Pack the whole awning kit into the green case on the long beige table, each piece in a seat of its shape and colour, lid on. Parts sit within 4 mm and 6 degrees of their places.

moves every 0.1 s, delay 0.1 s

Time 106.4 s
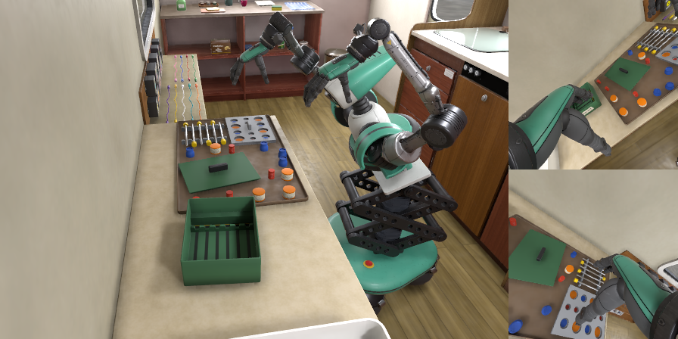C533 R497625592500600500400500495096t515488623i521606624m504606625r487607622l472604602e553625656 L551609509500600500600500505096t515512623i521394624m504394625r487393622l472396602e631622495

hold
R501496500 L502497500
R503489500500500501500e504490500 L503490500500500501500e500494496
R505480500e508480501 L505482500e501485493
R505473500500500501500e510473500 L506475501500500501500e503477493
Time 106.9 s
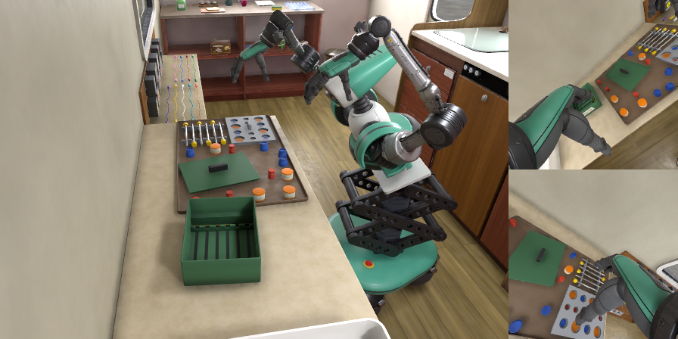C533 R497621592499600500400499495096t515488623i521606624m504606625r487607622l472604602e554624655 L552606509499600500600501505096t515512623i521394624m504394625r487393622l472396602e631621495

R504472500e510472497 L504473501e503473496
R501474500e510473497 L500474500e503472498
R499477500500500500500e509474497 L499476500500500500500e504473499
R498479500e508476498 L499479500e505475498
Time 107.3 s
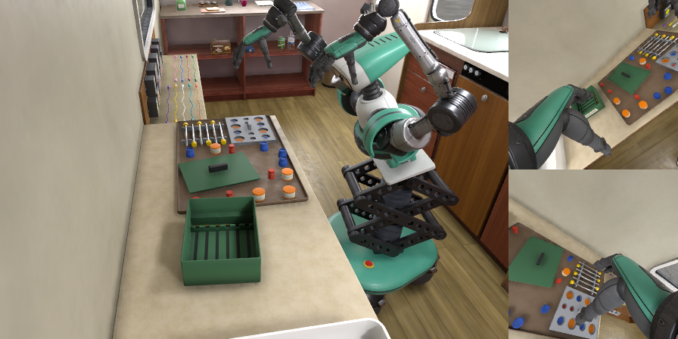C533 R499609592498600500400498495096t515488623i521606624m504606625r487607622l472604602e559611654 L554594509499600500600501505096t515512623i521394624m504394625r487393622l472396602e632609493

R499480501e508477499 L500480500e506475497
R500481500e507477500 L500481500e506475497
R500481500e508476499 L499480500e505475498
R499481500e508477497 L498480500e504475499
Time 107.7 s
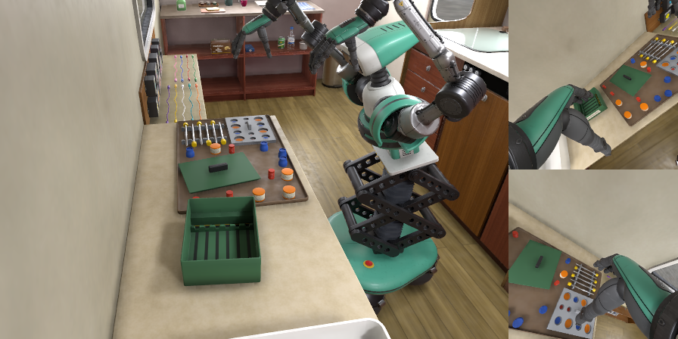C533 R499600592498600500400498495096t515488623i521606624m504606625r487607622l472604602e562601653 L554585509499600500600501505096t515512623i521394624m504394625r487393622l472396602e635598492

R498482500e507479497 L498482500e503476498
R498483500e506479497 L498483500e503477498
R498485500500500499500e506480497 L497484500500500499500e502477498
R497490500e504482500 L497488500e503479496
